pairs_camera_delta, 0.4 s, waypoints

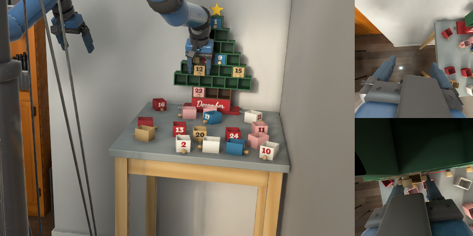R 82 -180 1690, 3 71 70, 99 9 -13, 56. L -345 -246 1576, 16 70 70, 92 14 -36, 94. Base. Camera 1259, 4 -95 -30

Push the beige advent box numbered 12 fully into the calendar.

R: position x=+2 y=+13 z=-24 rotation rx=+0.2 ry=+0.1 rz=-0.4 | L: position x=+0 y=+0 z=+0 rotation rx=+0.0 ry=+0.0 rz=-0.1 | base forward=+0 left=+0 turn_left=+0.0
